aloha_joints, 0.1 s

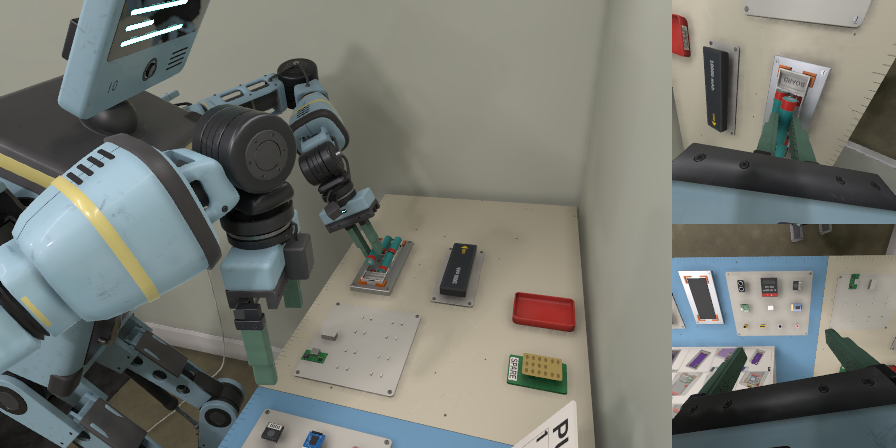R joints 147 59 -93 108 -71 104 -129, 459 -312 246, 0 0 -100, 0 100 0, 110. L joints 135 45 -116 125 63 -62 165, 504 169 55, 43 -10 -90, -88 20 -44, 17. Torso joints 356. Camera 615 -711 590, -18 87 -47, 98 15 -10
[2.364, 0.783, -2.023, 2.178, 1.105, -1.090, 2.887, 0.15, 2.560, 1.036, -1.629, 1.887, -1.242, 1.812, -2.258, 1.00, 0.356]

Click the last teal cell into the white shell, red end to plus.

[2.351, 0.778, -2.025, 2.174, 1.091, -1.087, 2.895, 0.00, 2.560, 1.036, -1.629, 1.886, -1.242, 1.812, -2.258, 1.00, 0.356]
